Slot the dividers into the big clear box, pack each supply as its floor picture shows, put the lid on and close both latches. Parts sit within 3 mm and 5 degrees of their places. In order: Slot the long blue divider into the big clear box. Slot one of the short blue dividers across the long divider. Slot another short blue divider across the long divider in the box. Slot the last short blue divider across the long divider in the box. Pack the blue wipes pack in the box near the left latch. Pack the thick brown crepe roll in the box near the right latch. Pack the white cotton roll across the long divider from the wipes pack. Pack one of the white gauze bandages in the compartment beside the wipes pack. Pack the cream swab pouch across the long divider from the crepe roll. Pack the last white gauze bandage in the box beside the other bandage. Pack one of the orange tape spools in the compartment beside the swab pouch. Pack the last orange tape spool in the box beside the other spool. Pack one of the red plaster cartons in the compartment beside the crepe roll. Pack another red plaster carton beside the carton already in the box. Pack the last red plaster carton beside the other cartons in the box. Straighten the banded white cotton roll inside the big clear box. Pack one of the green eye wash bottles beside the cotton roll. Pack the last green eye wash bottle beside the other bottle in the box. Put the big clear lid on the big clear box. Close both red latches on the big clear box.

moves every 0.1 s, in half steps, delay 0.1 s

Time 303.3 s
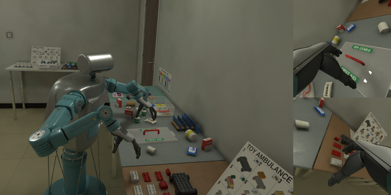C518 R484650494500600500598500481096t515488623i521606624m504606625e398628470 L506649606499600499402500518096t515512623i521394624m504394625e499628677

B498504500
B492514499
B486525497
B484529497
B488523498
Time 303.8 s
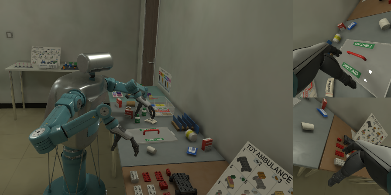C518 R479649505500600499598500481096t515488623i521606624m504606625e394628479 L502649617500600499402500519096t515512623i521394624m504394625e496628686

hold
hold
hold
hold
hold
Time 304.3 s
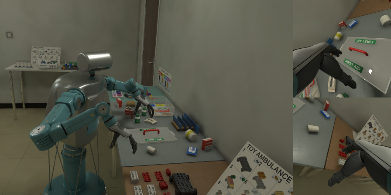C518 R479649505500600500598500481096t515488623i521606624m504606625e394628482 L502649618500600499402500519096t515512623i521394624m504394625e496628688

hold
hold
B501497500
B505489500
B510479500
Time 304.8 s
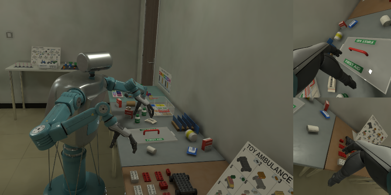C518 R479649504500600499598500481096t515488623i521606624m504606625e394628480 L503649616500600499402500519096t515512623i521394624m504394625e496628686

B514470499
B517461499
B520454500
B523448500
B526444499
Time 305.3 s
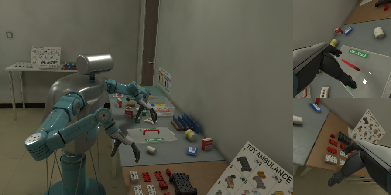C518 R485649479500600500598500481096t515488623i521606624m504606625e399628456 L508649592500600499402500519096t515512623i521394624m504394625e502628662

B527442499
B527441499
B526441499
B525443499
B524447499
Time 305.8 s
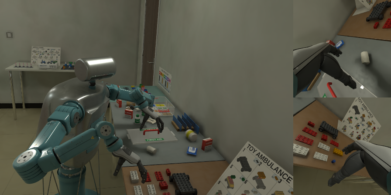C518 R493650441500600500598500480096t515488623i521606624m504606625e407628421 L517649553499600499402500520096t515512623i521394624m504394625e510628627

B522453500
B518460500
B514467499
B511476499
B507486500
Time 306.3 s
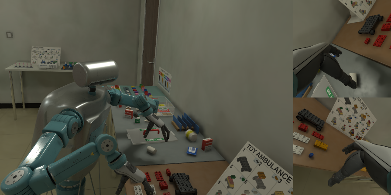C518 R497650421500600500598500480096t515488623i521606624m504606625e412628399 L522649533500600500402500520096t515512623i521394624m504394625e515628604

hold
hold
hold
hold
hold
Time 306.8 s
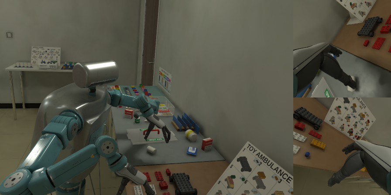C518 R498650420500600500598500480096t515488623i521606624m504606625e412628397 L522649533499600499402500520096t515512623i521394624m504394625e516628603

hold
hold
B502495501
B508484502
B514473503
B517469503
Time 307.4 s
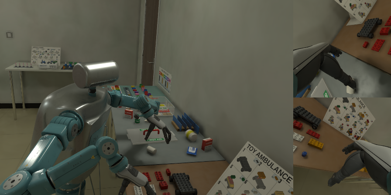C518 R500649414500600499598500481096t515488623i521606624m504606625e415628391 L524649527500600499402500519096t515512623i521394624m504394625e517628597

B513475502
hold
hold
hold
hold
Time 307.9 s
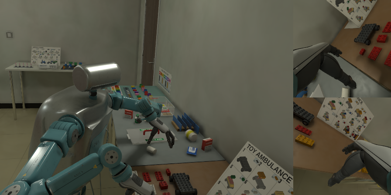C518 R503649408500600500598500481096t515488623i521606624m504606625e417628384 L526649520500600499402500519096t515512623i521394624m504394625e519628591

hold
hold
hold
B500504503
B501516512
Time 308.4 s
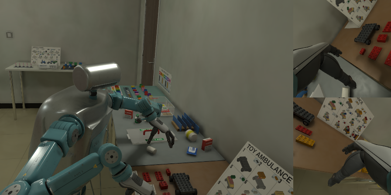C518 R504650409500600500598500482096t515488623i521606624m504606625e418628385 L526649522500600500402500518096t515512623i521394624m504394625e519628592

B501531524
B501545534
B501553540
B501555542
B501553540
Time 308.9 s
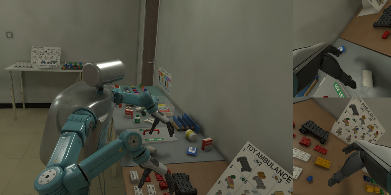C518 R521650446500600500600500494096t515488623i521606624m504606625e440628411 L530649560500600499400500506096t515512623i521394624m504394625e513628629

B500546534
B500534526
B500518515
hold
hold
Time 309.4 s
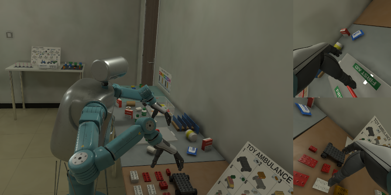C518 R530649471500600499600500502096t515488623i521606624m504606625e452628429 L529649586500600499400500498096t515512623i521394624m504394625e507628653

hold
hold
hold
hold
B500499500
B502492500
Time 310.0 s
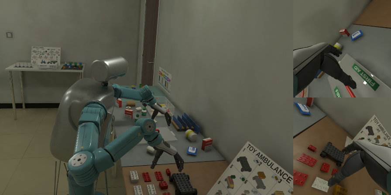C518 R530649470500600500600500502096t515488623i521606624m504606625e451628429 L529649585500600499400500498096t515512623i521394624m504394625e507628652

B505479499
B508470499
B508471499
B505483500
hold
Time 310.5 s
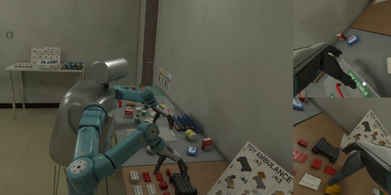C518 R533650457500600500600500502096t515488623i521606624m504606625e454628416 L532649572500600500400500498096t515512623i521394624m504394625e511628640

hold
hold
hold
hold
hold
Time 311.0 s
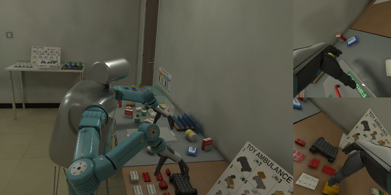C518 R533649458500600500600500502096t515488623i521606624m504606625e454628417 L532649573500600499400500498096t515512623i521394624m504394625e511628640

B499501498
B497505486
B493511468
B489517453
B487520446
B488519447
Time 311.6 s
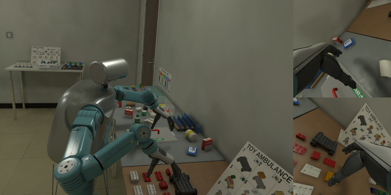C518 R516649450500600500599500489096t515488623i521606624m504606625e433628420 L530649564500600499401500511096t515512623i521394624m504394625e517628634

B491515457
B494509475
hold
hold
hold
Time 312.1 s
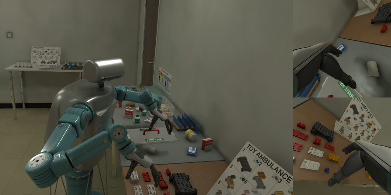C518 R504649446500600500598500480096t515488623i521606624m504606625e419628423 L528649559500600499402500520096t515512623i521394624m504394625e521628629

hold
hold
hold
B500499500
B503493500
B509481501
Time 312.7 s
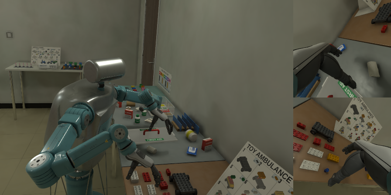C518 R505649446500600499598500481096t515488623i521606624m504606625e419628422 L528649558500600499402500519096t515512623i521394624m504394625e521628628

B513472501
B512473501
B507484500
hold
hold
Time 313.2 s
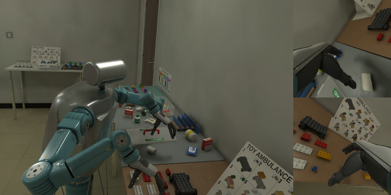C518 R508650434500600500598500481096t515488623i521606624m504606625e422628411 L531649547499600500402500519096t515512623i521394624m504394625e524628617

hold
hold
hold
hold
B501499502
B504495514
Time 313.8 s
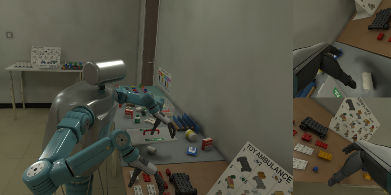C518 R508649435500600500598500481096t515488623i521606624m504606625e422628411 L531649547500600499402500519096t515512623i521394624m504394625e524628618

B509489532
B513483547
B515480553
B515481551
B512485541
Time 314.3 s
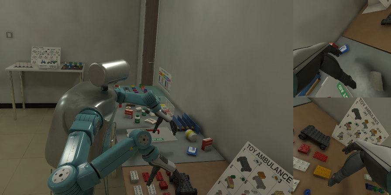C518 R533650444500600500600500499096t515488623i521606624m504606625e450628405 L535649558500600499400500501096t515512623i521394624m504394625e516628626

B507492524
hold
hold
hold
hold
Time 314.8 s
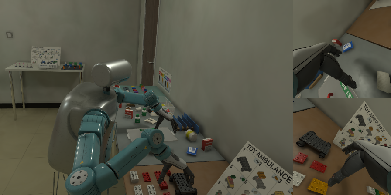C518 R536650446500600500600500502096t515488623i521606624m504606625e458628405 L536649560500600499400500498096t515512623i521394624m504394625e514628628

hold
hold
B501496500
B503485500
B505474499
B506471499
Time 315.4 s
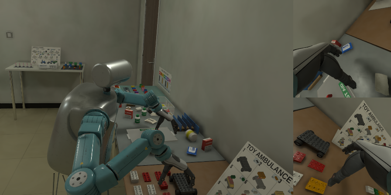C518 R537649440500600499600500501096t515488623i521606624m504606625e459628399 L537649555500600499400500498096t515512623i521394624m504394625e516628622

B504481500
hold
hold
hold
hold
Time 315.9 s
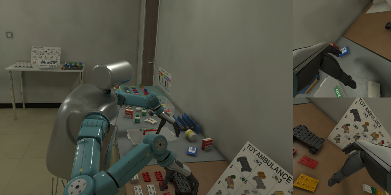C518 R538649435500600500600500501096t515488623i521606624m504606625e460628394 L538649550500600499400500498096t515512623i521394624m504394625e517628617

hold
hold
B500500501
B500503508
B500508520
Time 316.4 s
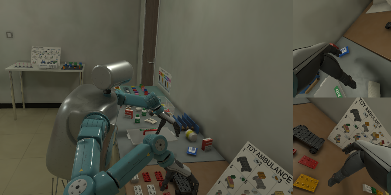C518 R540650437500600500600500503096t515488623i521606624m504606625e461628395 L537649552500600499400500497096t515512623i521394624m504394625e516628619

B500514533
B499519545
B499523555
B498526563
B498528569
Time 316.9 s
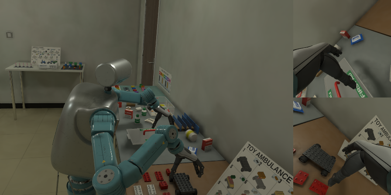C518 R553650470500600500598500520096t515488623i521606624m504606625e483628415 L530649583500600499402500479096t515512623i521394624m504394625e497628645

B498530573
B498530575
B498530573
B498528569
B498525562
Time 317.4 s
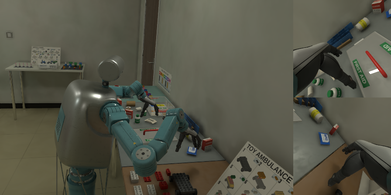C518 R561649530500600499587501549096t515488623i521606624m504606625e509628453 L505649631500600499413500451096t515512623i521394624m504394625e458628678

B499522554
B499518544
B500513533
B500508520
hold
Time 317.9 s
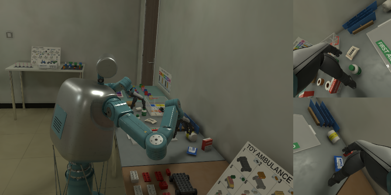C518 R558649556500600499580500560096t515488623i521606624m504606625e518628476 L490649649500600499420500440096t515512623i521394624m504394625e434628691

hold
hold
hold
hold
hold
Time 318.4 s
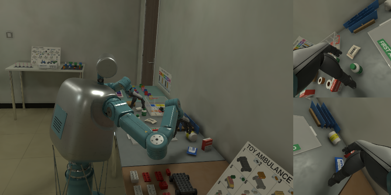C518 R558650555500600500580500560096t515488623i521606624m504606625e518628476 L491649648500600499420500440096t515512623i521394624m504394625e434628691

hold
B501503499
B502512495
B505523490
B508534486
B510544483
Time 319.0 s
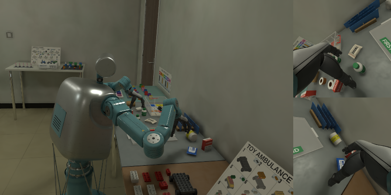C518 R554649560500600500582500557096t515488623i521606624m504606625e512628482 L489649654500600499418500442096t515512623i521394624m504394625e434628698

B512552479
B513558477
B514561475
B515562474
B515561475
